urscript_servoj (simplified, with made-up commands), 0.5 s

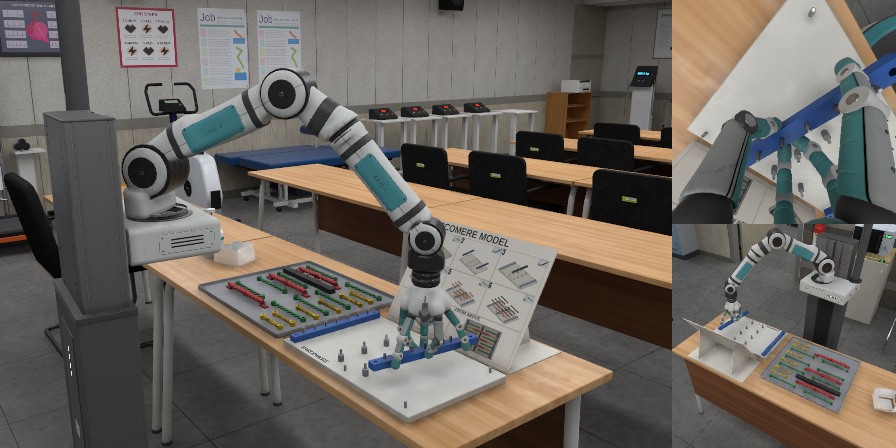R joints 45 56 84 1 40 -132, 489 -423 805, 0 1 -100, 6 100 1, 18, tips 0 -17 146, 89 -29 145, 9 14 146, -9 14 145, -89 -29 145. Torso joints 712. Base. Camera -332 -1441 1404, 50 83 -24, 86 -51 -1
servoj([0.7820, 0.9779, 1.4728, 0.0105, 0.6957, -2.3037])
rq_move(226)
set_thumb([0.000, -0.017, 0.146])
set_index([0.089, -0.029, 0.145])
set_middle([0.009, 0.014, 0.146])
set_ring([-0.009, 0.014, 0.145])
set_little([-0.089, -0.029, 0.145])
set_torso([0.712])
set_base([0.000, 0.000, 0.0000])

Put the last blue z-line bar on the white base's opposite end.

servoj([0.8404, 1.1772, 1.1530, 0.0069, 0.8096, -2.5009])
rq_move(249)
set_thumb([0.000, 0.008, 0.128])
set_index([0.090, -0.029, 0.145])
set_middle([0.001, -0.009, 0.131])
set_ring([-0.002, -0.006, 0.132])
set_base([0.000, 0.000, 0.0001])
